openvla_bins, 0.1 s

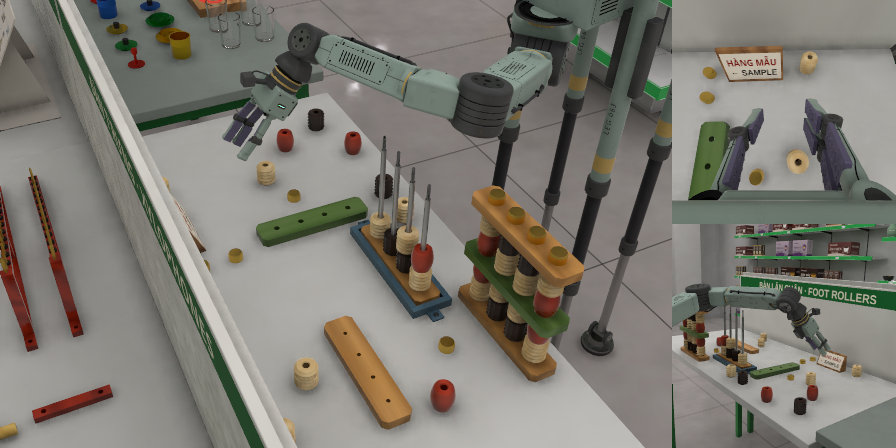R -193 -162 1576, -59 75 31, -40 -59 70, 52. Base. Camera 1021, 0 -77 -64

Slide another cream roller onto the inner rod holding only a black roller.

110 132 131 126 127 128 111 128 128 128
